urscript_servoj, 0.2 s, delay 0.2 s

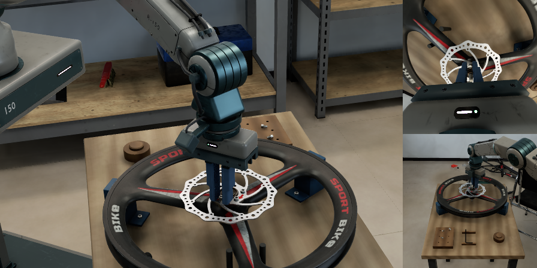R joints 9 65 -20 51 19 67 68, 719 -203 108, -1 0 -100, -100 6 1, 12. Torso joints 555. Camera 1099 -1018 745, -39 77 -50, 90 42 -5
servoj([0.1555, 1.1262, -0.3461, 0.8923, 0.3339, 1.1740, 1.1910])
rq_move(227)
set_torso([0.555])

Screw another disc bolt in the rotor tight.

servoj([0.1778, 1.1169, -0.2882, 0.8957, 0.2780, 1.1647, 0.9079])
rq_move(234)
